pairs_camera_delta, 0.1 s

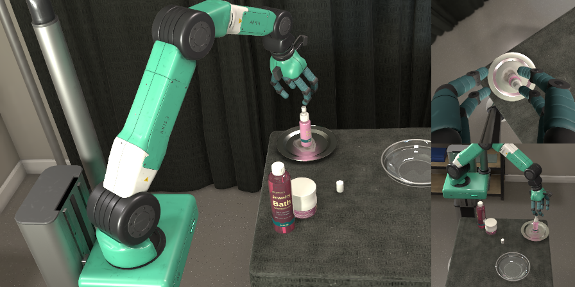R 224 -140 1579, 34 60 72, 74 30 -60, 44, tips 18 -30 146, 18 30 146, -18 34 148, -18 -30 147. Camera 1001, -15 -80 -58

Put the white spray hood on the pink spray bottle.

position x=-1 y=-1 z=-1 rotation rx=+0.3 ry=-0.1 rz=+0.1 grip=-1 thumb thumb_x=+0 thumb_y=+0 thumb_z=+0 index index_x=+0 index_y=+0 index_z=+0 middle middle_x=+0 middle_y=-4 middle_z=-2 ring ring_x=+0 ring_y=+0 ring_z=+0
